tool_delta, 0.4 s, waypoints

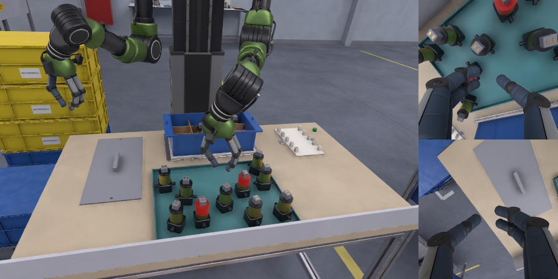R -409 339 737, 0 100 0, 96 0 -26, 21, tips 0 -20 146, 12 18 146, -12 18 146. L 58 435 595, 16 98 -8, -91 18 37, 25, tips 0 22 146, 12 -21 147, -12 -20 146. Base. Camera 561, 3 52 86, 100 -5 0

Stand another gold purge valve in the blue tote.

R501500500501500501501t500499499i500500501m500500501 L537473509502504523501t500501500i500500500m500500499 B500500500
